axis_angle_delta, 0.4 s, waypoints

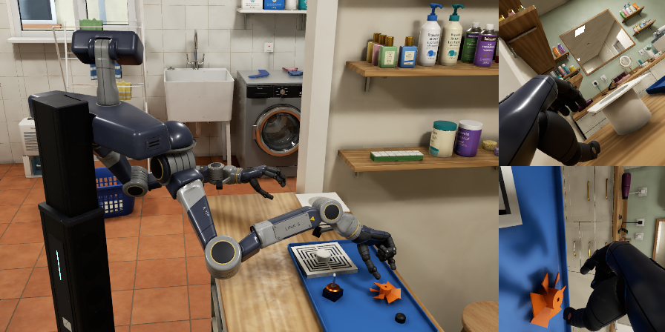R 378 -727 74, -10 -65 -75, 99 -16 0, 35, tips 15 12 125, 15 82 126, 6 43 75, -10 40 66, -21 39 60. L 558 -211 94, 34 -74 -58, -24 52 -82, 54, tips 15 -13 124, 21 -81 125, 4 -81 125, -12 -82 122, -27 -84 109. Base. Camera -728 -1178 815, 71 60 -37, 65 -76 2

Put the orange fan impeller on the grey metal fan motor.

right position: -1.7 -1.4 -0.9; rotation: -0.02 0.10 -0.99 1.4; gripper: 3.5; thumb: 0.0 -0.1 0.0; index: 0.0 0.0 0.0; middle: 0.0 0.1 0.0; ring: 0.0 0.1 0.0; little: 0.0 0.0 0.0
left position: 0.0 0.0 0.0; gripper: 5.4; thumb: 0.0 0.0 0.0; index: 0.0 0.1 0.0; middle: 0.0 -0.1 0.0; ring: 0.0 0.0 0.0; little: 0.0 -0.1 0.0
base: 0.0 0.0 0.0
